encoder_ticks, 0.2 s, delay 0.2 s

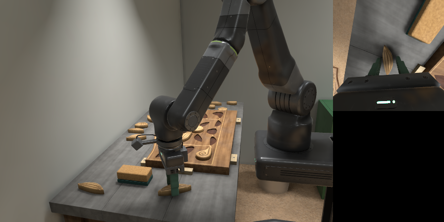R joints -53 44 91 0 44 24, 404 343 819, 0 0 -100, 48 -88 0, 43. Torso joints 412. Base. Camera 213 954 1259, 29 -90 -32, -96 -28 -7
1449,2550,3088,2050,2553,2321,43,412,0,0,2048

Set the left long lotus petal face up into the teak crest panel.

1450,2545,3087,2050,2559,2321,19,412,0,0,2048
